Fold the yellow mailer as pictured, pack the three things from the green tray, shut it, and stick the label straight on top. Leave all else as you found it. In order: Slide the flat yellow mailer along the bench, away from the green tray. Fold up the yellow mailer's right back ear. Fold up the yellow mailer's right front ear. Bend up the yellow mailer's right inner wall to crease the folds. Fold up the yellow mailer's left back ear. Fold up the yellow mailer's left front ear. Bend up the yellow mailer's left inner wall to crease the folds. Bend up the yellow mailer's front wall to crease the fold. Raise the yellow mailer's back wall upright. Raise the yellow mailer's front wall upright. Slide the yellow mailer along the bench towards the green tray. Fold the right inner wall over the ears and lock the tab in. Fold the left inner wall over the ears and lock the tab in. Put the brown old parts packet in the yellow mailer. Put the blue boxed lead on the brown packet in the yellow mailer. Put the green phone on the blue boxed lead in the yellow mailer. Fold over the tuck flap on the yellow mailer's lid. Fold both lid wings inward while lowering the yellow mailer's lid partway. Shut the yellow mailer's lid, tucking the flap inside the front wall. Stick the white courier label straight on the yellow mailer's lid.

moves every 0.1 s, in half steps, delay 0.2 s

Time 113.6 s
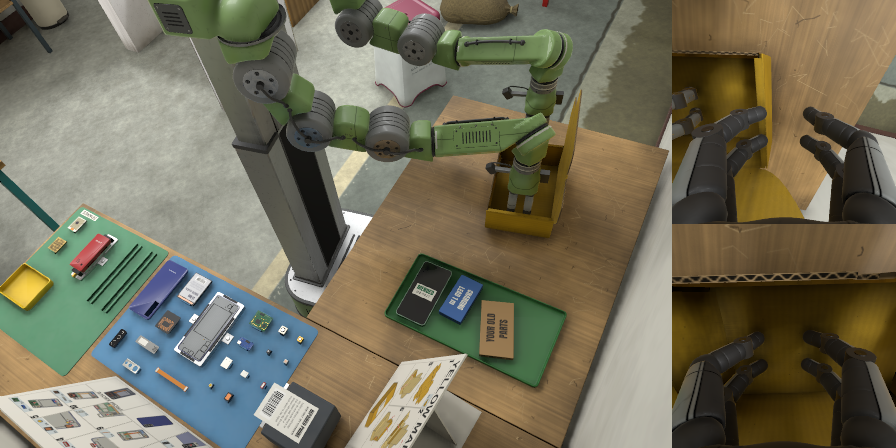C553 R567779454501600500533499594041t518471646i518529646m482528646r482472646e491711462 L584762498500600498533501594039t519528646i518473645m482473646r482528646e517707535

Li500496503
Rt501499501 Li500496504m500495503
Ri500504502 Li500495504
Rt500500501i500503502r500500501 Li500495505m500495504
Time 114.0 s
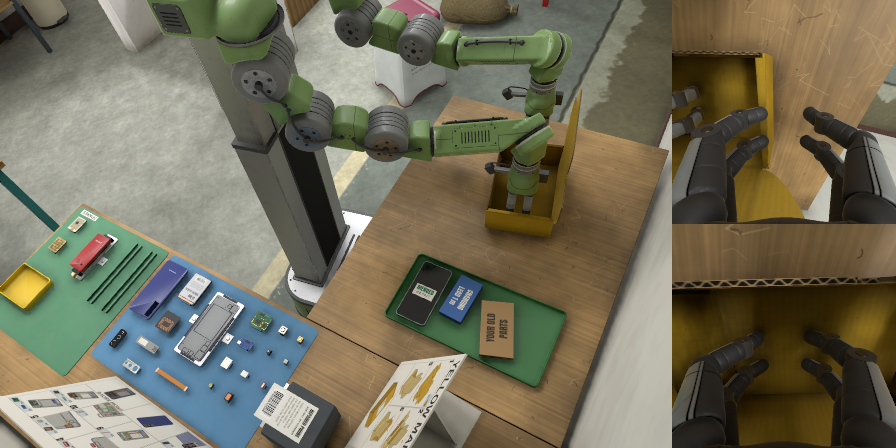C553 R567779454502600500533499594043t518471646i518530647m482528646r482473646e491711462 L584762498500600497533503594038t519528646i518474644m482474645r482528646e517707535

Li500495505m500494504
Li500494505
Ri500502501r500499500 Lm500494503
Rt500501500 Li500494504m500493503
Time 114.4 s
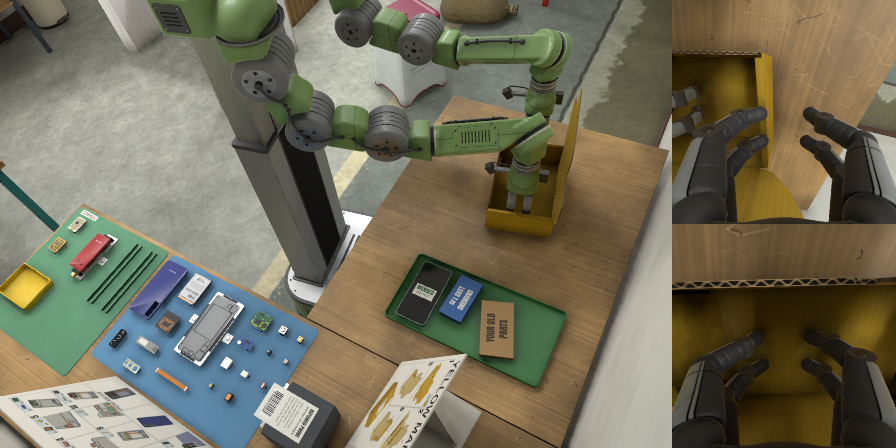C553 R567779454501600500533499594043t519471647i518530647m482528646r482473647e491711462 L584762498500600497533503594038t519528646i518474645m482474646r482528646e517707535

L500540504i500493504
Ri500501501 Lm500493503
Rr500498500
Rt500502500 Lm500493502
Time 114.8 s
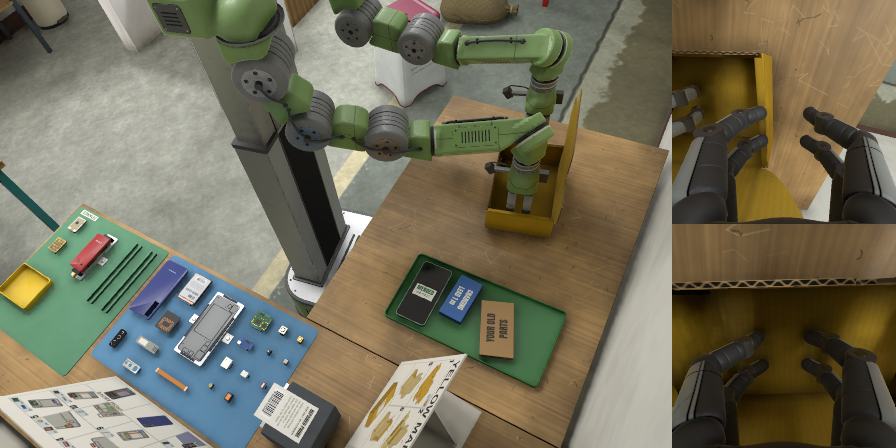C553 R567779454501600500533500594043t518471647i518530647m482528646r482473647e491711462 L584762498500600497533503594039t519528646i518473646m482473647r482528646e517707536

Ri500500501
Ri500500502 Li500493503m500493502
Rt500503500
Ri500499502 Lm500493502
